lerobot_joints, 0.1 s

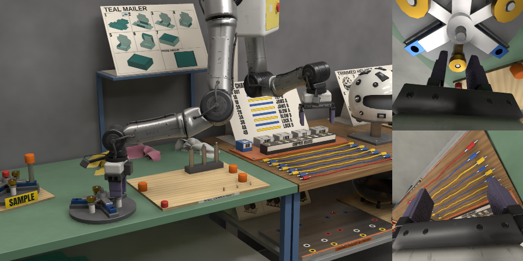R joints -3 -2 -139 106 3 -110 35, -253 -1 222, -4 -4 -100, 96 26 -5, 94. L joints -9 19 15 83 21 -80 -8, 313 464 71, 1 -1 -100, 15 -99 1, 34. Torso joints 604. Base. Camera -420 1914 672, 30 -92 -25, -95 -30 -2
{"right_j1.pos": -3.5, "right_j2.pos": -2.2, "right_j3.pos": -139.3, "right_j4.pos": 106.3, "right_j5.pos": 3.1, "right_j6.pos": -110.0, "right_j7.pos": 35.4, "right_grip.pos": 100, "left_j1.pos": -9.2, "left_j2.pos": 18.9, "left_j3.pos": 15.4, "left_j4.pos": 83.4, "left_j5.pos": 21.4, "left_j6.pos": -79.7, "left_j7.pos": -8.2, "left_grip.pos": 36, "t1.pos": 604.0, "forward.pos": 0.0, "left.pos": 0.0, "turn_left.pos": 0.0}

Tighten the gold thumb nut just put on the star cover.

{"right_j1.pos": -3.5, "right_j2.pos": -2.2, "right_j3.pos": -139.3, "right_j4.pos": 106.3, "right_j5.pos": 3.1, "right_j6.pos": -109.9, "right_j7.pos": 35.4, "right_grip.pos": 100, "left_j1.pos": -7.1, "left_j2.pos": 12.6, "left_j3.pos": 23.0, "left_j4.pos": 83.6, "left_j5.pos": 14.9, "left_j6.pos": -81.7, "left_j7.pos": 12.5, "left_grip.pos": 36, "t1.pos": 604.0, "forward.pos": -0.1, "left.pos": -0.1, "turn_left.pos": 0.0}
